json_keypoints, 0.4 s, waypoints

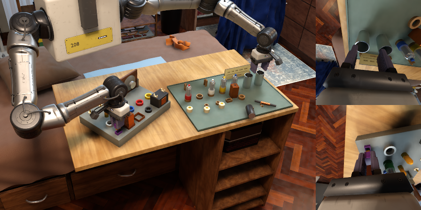R 365 -31 879, 0 0 -100, -95 -31 0, 15. L 380 740 888, -4 1 -100, -18 -98 0, 53. Base. Camera 1344 -492 1829, -65 43 -62, 54 84 1
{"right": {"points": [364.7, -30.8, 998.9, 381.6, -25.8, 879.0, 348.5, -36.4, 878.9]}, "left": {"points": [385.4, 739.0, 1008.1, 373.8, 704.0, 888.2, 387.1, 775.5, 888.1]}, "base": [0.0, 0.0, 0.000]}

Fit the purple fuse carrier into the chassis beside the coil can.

{"right": {"points": [364.8, -31.0, 999.0, 374.8, -28.2, 879.1, 355.7, -34.4, 879.0]}, "left": {"points": [381.1, 757.7, 1000.1, 373.6, 722.5, 880.0, 388.5, 793.7, 880.2]}, "base": [0.1, 0.1, 0.000]}
